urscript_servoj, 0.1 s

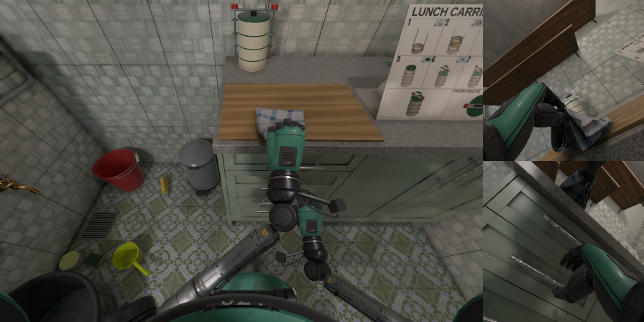R joints -7 38 -45 91 -107 -58 138, 413 -202 690, 85 0 -53, 53 -1 85, 45, tips 15 16 124, 21 76 126, 4 77 125, -12 78 122, -28 80 109. L joints 10 -2 -56 107 -95 -48 80, 467 -118 994, 94 -12 -33, -33 1 -94, 0, tips 15 -41 126, 16 -55 127, 6 -45 63, -10 -42 56, -22 -42 51. Torso joints 243. Base. Head 0 45. Camera 134 0 1288, 61 0 -79, 0 -100 0
servoj([-0.1175, 0.6629, -0.7895, 1.5829, -1.8633, -1.0158, 2.4117]) # right
rq_move(135) # right
set_thumb([0.015, 0.016, 0.124]) # right
set_index([0.021, 0.076, 0.126]) # right
set_middle([0.004, 0.077, 0.125]) # right
set_ring([-0.012, 0.078, 0.122]) # right
set_little([-0.028, 0.080, 0.109]) # right
servoj([0.1736, -0.0398, -0.9790, 1.8706, -1.6519, -0.8295, 1.3909]) # left
rq_move(255) # left
set_thumb([0.015, -0.041, 0.126]) # left
set_index([0.016, -0.055, 0.127]) # left
set_middle([0.006, -0.045, 0.063]) # left
set_ring([-0.010, -0.042, 0.056]) # left
set_little([-0.022, -0.042, 0.051]) # left
set_torso([0.243])
set_base([0.000, 0.000, 0.0000])
set_head([0.0000, 0.7857])

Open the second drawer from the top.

servoj([-0.1104, 0.6589, -0.7909, 1.5733, -1.8645, -1.0135, 2.4164]) # right
set_thumb([0.017, -0.065, 0.117]) # left
set_index([0.021, -0.030, 0.115]) # left
set_little([-0.021, -0.041, 0.051]) # left
